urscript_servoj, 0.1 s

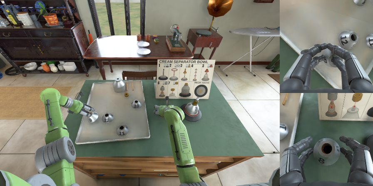R joints -5 -27 59 77 18 -74 113, 600 -162 36, 70 2 -71, 4 -100 1, 71, tips 19 -44 147, 18 43 147, -18 47 147, -18 -47 147. L joints 31 4 69 26 75 -124 70, 566 332 50, 24 -46 -85, -64 -74 22, 0, tips 18 8 147, 18 -4 147, -18 -10 145, -18 11 146. Torso joints 725. Base. Camera 114 1 693, 70 0 -72, 0 -100 0
servoj([-0.0835, -0.4780, 1.0212, 1.3378, 0.3211, -1.2928, 1.9766]) # right
rq_move(111) # right
set_thumb([0.019, -0.044, 0.147]) # right
set_index([0.018, 0.043, 0.147]) # right
set_middle([-0.018, 0.047, 0.147]) # right
set_ring([-0.018, -0.047, 0.147]) # right
servoj([0.5329, 0.0783, 1.2114, 0.4482, 1.3080, -2.1584, 1.2247]) # left
rq_move(255) # left
set_thumb([0.018, 0.008, 0.147]) # left
set_index([0.018, -0.004, 0.147]) # left
set_middle([-0.018, -0.010, 0.145]) # left
set_ring([-0.018, 0.011, 0.146]) # left
set_torso([0.725])
set_base([0.000, 0.000, 0.0000])

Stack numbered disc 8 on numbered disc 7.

rq_move(119) # right
set_index([0.018, 0.039, 0.147]) # right
set_middle([-0.018, 0.041, 0.147]) # right
set_ring([-0.018, -0.041, 0.147]) # right
servoj([0.5350, 0.0817, 1.2726, 0.4360, 1.3590, -2.2335, 1.2976]) # left
set_thumb([0.018, 0.004, 0.145]) # left
set_index([0.018, 0.001, 0.144]) # left
set_middle([-0.018, -0.009, 0.145]) # left
set_ring([-0.018, 0.010, 0.145]) # left
set_base([0.000, 0.000, 0.0002])
